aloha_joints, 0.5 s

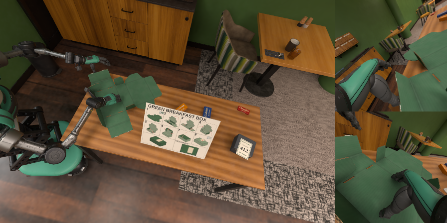R joints 51 37 -36 96 48 -63 29, 619 -131 18, 0 30 -95, 98 17 5, 96, tips 15 -11 122, 21 104 125, 4 106 125, -12 107 122, -28 104 102. L joints 72 40 -63 100 23 -62 63, 670 114 86, 34 -10 -93, -94 -2 -34, 96, tips 16 8 123, 21 -106 124, 4 -106 125, -13 -107 122, -28 -104 102. Torso joints 169. Base. Camera 566 -849 1065, 31 38 -87, 86 -51 9
[1.265, 0.695, -1.107, 1.743, 0.404, -1.089, 1.098, 1.00, 0.016, 0.008, 0.123, 0.021, -0.106, 0.124, 0.004, -0.106, 0.125, -0.013, -0.107, 0.122, -0.028, -0.104, 0.102, 0.883, 0.639, -0.633, 1.674, 0.836, -1.104, 0.513, 1.00, 0.015, -0.011, 0.122, 0.021, 0.104, 0.125, 0.004, 0.106, 0.125, -0.012, 0.107, 0.122, -0.028, 0.104, 0.102, 0.169, 0.000, 0.000, 0.000]

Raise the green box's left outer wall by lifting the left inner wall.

[1.306, 0.571, -1.166, 1.694, 0.313, -1.215, 1.071, 1.00, 0.019, 0.008, 0.123, 0.021, -0.106, 0.124, 0.004, -0.106, 0.125, -0.013, -0.107, 0.122, -0.029, -0.104, 0.102, 0.873, 0.633, -0.640, 1.656, 0.838, -1.090, 0.503, 0.90, 0.012, -0.008, 0.123, 0.021, 0.106, 0.124, 0.004, 0.105, 0.125, -0.013, 0.107, 0.122, -0.028, 0.104, 0.103, 0.168, 0.000, 0.000, 0.000]
